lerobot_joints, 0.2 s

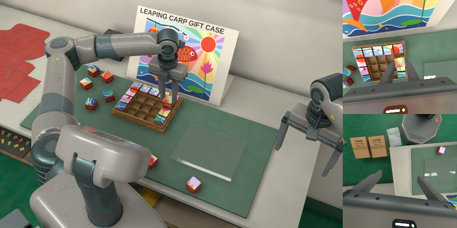R joints 104 35 -84 102 -75 101 -118, 579 -160 1051, 0 0 -100, -12 99 0, 128. L joints 85 58 -81 104 88 -95 -113, 586 374 890, 0 0 -100, 37 -93 0, 35. Torso joints 628. Base. Camera -91 -339 1921, 46 47 -75, 71 -70 -1
{"right_j1.pos": 104.3, "right_j2.pos": 34.7, "right_j3.pos": -84.0, "right_j4.pos": 101.8, "right_j5.pos": -75.3, "right_j6.pos": 101.3, "right_j7.pos": -117.8, "right_grip.pos": 100, "left_j1.pos": 84.7, "left_j2.pos": 58.4, "left_j3.pos": -81.2, "left_j4.pos": 103.8, "left_j5.pos": 88.2, "left_j6.pos": -94.7, "left_j7.pos": -112.9, "left_grip.pos": 28, "t1.pos": 628.0, "forward.pos": 0.0, "left.pos": 0.0, "turn_left.pos": 0.0}

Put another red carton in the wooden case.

{"right_j1.pos": 104.3, "right_j2.pos": 34.7, "right_j3.pos": -84.0, "right_j4.pos": 101.8, "right_j5.pos": -75.3, "right_j6.pos": 101.3, "right_j7.pos": -117.8, "right_grip.pos": 100, "left_j1.pos": 84.7, "left_j2.pos": 58.3, "left_j3.pos": -81.3, "left_j4.pos": 103.2, "left_j5.pos": 88.0, "left_j6.pos": -94.8, "left_j7.pos": -115.2, "left_grip.pos": 24, "t1.pos": 628.1, "forward.pos": 0.1, "left.pos": -0.2, "turn_left.pos": 0.0}
